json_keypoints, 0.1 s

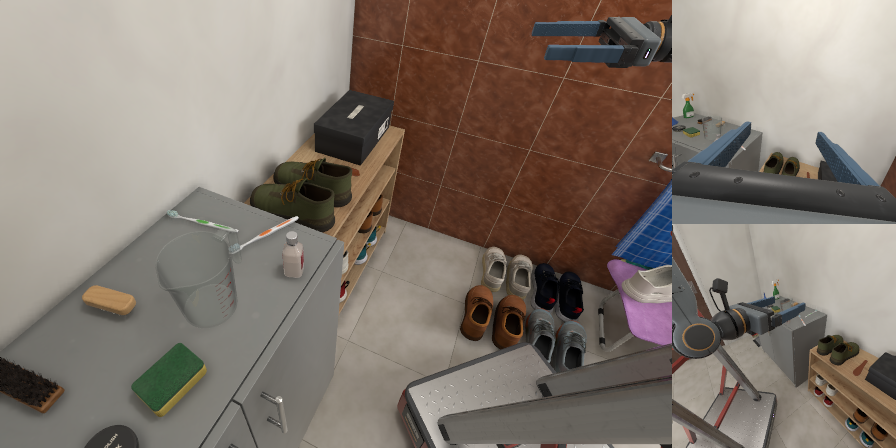R 493 35 1190, 50 86 -9, 86 -50 1, 119. Camera -87 681 1427, 66 -26 -70, -33 -94 4
{"arm": {"points": [432.5, -68.5, 1200.7, 432.7, 69.8, 1189.1, 553.1, -0.6, 1190.2]}}

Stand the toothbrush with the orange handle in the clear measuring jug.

{"arm": {"points": [438.4, -33.2, 1190.7, 448.1, 94.1, 1166.7, 536.9, 49.5, 1172.5]}}
